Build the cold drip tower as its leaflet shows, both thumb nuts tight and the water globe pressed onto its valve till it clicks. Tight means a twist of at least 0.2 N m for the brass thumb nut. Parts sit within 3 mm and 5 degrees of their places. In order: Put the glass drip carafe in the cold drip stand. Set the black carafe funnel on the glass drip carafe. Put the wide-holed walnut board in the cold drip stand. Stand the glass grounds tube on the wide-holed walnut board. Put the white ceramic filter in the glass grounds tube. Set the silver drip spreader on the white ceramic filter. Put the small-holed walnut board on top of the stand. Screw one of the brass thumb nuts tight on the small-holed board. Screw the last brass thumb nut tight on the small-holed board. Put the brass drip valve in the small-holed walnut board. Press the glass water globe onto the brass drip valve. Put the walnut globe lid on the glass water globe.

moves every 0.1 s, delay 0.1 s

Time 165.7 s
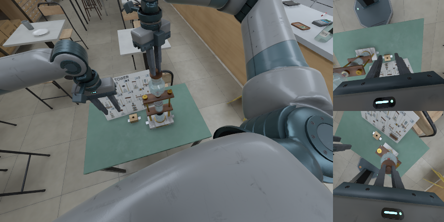C559 R488583351500600500569500572020e570528368 L437612319500600500404500473046e363548279

R499516500
R499513499
R500508499
hold
hold
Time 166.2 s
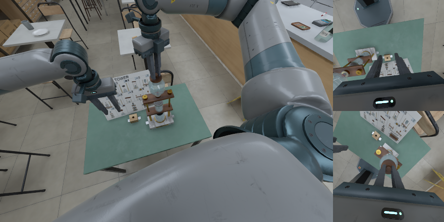C559 R488589352500600500569500572020e570532368 L437612319500600500404500473046e363548279

hold
R499501499500500500514
hold
hold
R500499498
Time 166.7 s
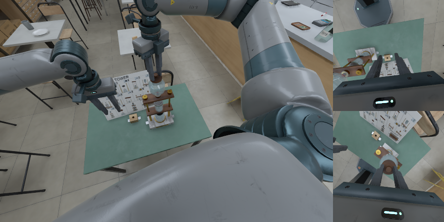C559 R488589352500600500569499572034e570532368 L437612319500600500404500473046e363548279

R501495498
R501488498
R507478499500500500513
R517467499
R533464500500500500522
R549468500
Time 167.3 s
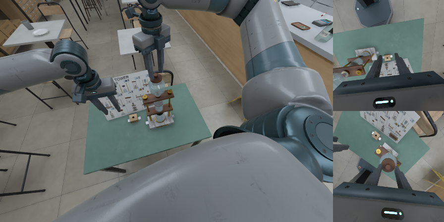C559 R490584352500600500569500572047e572530367 L437612319500600500404500473046e363548279

R560477500500500500520
R565486500e561502480
R558493500e556505480
R545499500e544506483
R529502499
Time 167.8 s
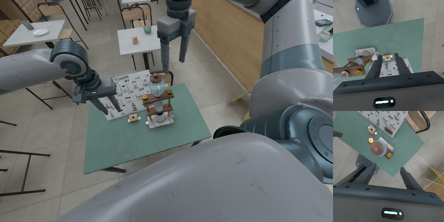C559 R510576353499600501569500572090e592528361 L437612319500600500404500473046e362548279

R515502499
hold
hold
hold
hold
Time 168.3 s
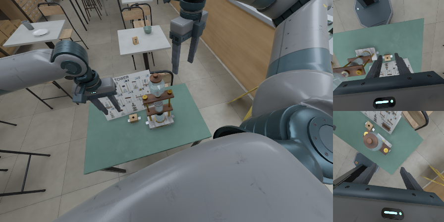C559 R518577353500600500569500572090e600530358 L437612319500600500404500473046e362548279

hold
hold
hold
hold
hold
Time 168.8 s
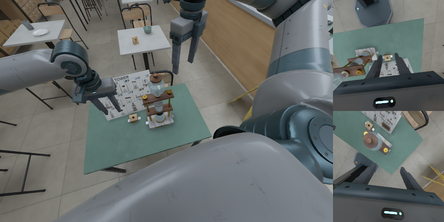C559 R518577353500600500569500572090e600530358 L437612319500600500404500473046e362548279

hold
hold
hold
hold
hold
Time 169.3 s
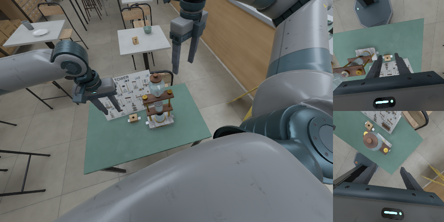C559 R518577353500600500569500572090e600530358 L437612319500600500404500473046e362548279

done
